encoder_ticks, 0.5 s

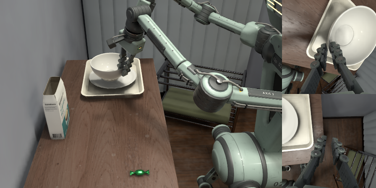R joints 90 61 -56 90 -110 107 35, 614 -431 950, 38 -15 -91, -26 -96 5, 15. L joints 97 2 -69 61 -99 93 102, 660 -110 920, 22 -24 -94, 65 -68 33, 11. Torso joints 217. Camera 649 818 1443, -5 -82 -56, -100 6 0
3070,2738,1411,3067,800,3268,2445,15,3150,2073,1268,2739,927,3109,3204,11,217

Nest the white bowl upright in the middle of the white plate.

3069,2739,1411,3068,801,3267,2445,15,3157,1966,1254,2624,917,3067,3154,0,217
